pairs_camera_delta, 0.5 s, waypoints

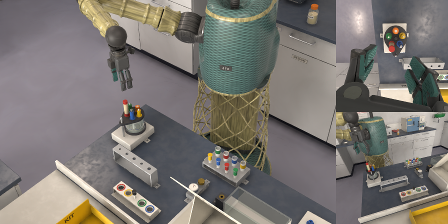R -199 -132 2003, 4 75 66, 50 56 -66, 70. Base. Camera 1556, -5 -74 -67

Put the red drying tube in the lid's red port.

position x=+0 y=-1 z=-1 rotation rx=+0.5 ry=+0.0 rz=-0.1 | base forward=+0 left=+0 turn_left=+0.0
